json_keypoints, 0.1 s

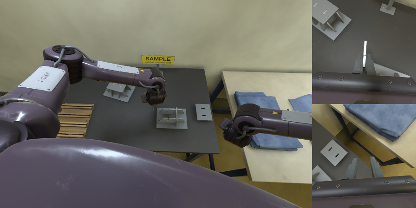R 434 -253 1016, 49 -28 -82, -50 -86 0, 30. L 515 174 983, 48 29 -83, 51 -86 -1, 5. Base. Camera 121 20 1626, 48 15 -87, 29 -96 0
{"right": {"points": [374.3, -219.0, 1114.5, 446.1, -231.5, 1016.0, 421.1, -274.5, 1015.8]}, "left": {"points": [457.3, 139.4, 1082.6, 520.9, 163.4, 982.9, 508.2, 184.7, 983.0]}, "base": [0.0, 0.0, 0.000]}

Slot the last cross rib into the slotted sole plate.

{"right": {"points": [374.3, -219.1, 1114.2, 446.1, -231.7, 1015.7, 421.2, -274.7, 1015.5]}, "left": {"points": [444.6, 94.6, 1084.0, 509.7, 112.0, 984.2, 501.6, 130.4, 984.1]}, "base": [0.1, -0.1, 0.000]}
